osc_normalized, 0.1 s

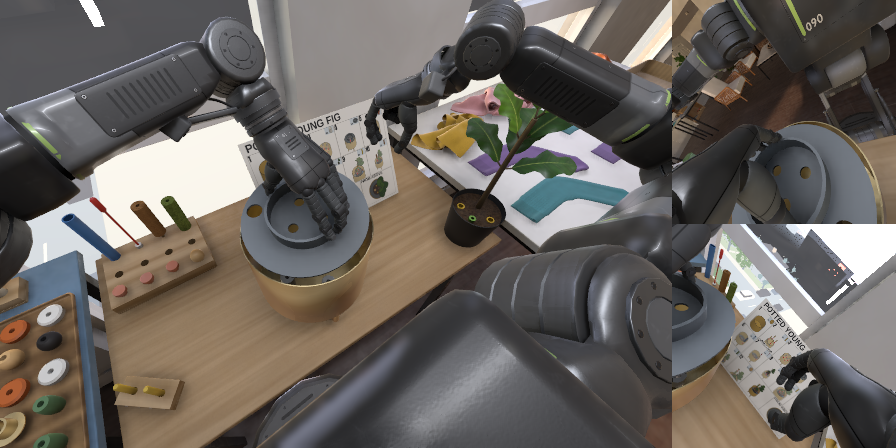R 370 -400 339, 1 0 -100, 96 26 1, 34, tips 15 22 125, 24 71 125, 6 71 125, -10 40 66, -22 39 59. L 326 -175 327, 0 0 -100, 95 30 0, 96, tips 14 23 118, 22 -112 122, 4 -111 123, -13 -108 121, -28 -102 103. Base. Head -36 52. Camera 65 -48 677, 48 -36 -80, -59 -81 1

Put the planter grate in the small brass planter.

[0.000, 0.000, 0.000, 0.000, 0.000, 0.000, 0.30, 0.000, 0.000, 0.000, 0.000, 0.000, 0.000, 0.000, 0.000, 0.000, 0.000, 0.000, 0.000, 0.000, 0.000, 0.000, -0.007, -0.003, -0.022, 0.057, 0.031, -0.003, -1.00, 0.000, 0.000, 0.000, 0.000, 0.000, 0.000, 0.000, 0.000, 0.000, 0.000, 0.000, 0.000, 0.000, 0.000, 0.000, 0.000, 0.000, 0.000, 0.000, 0.000]
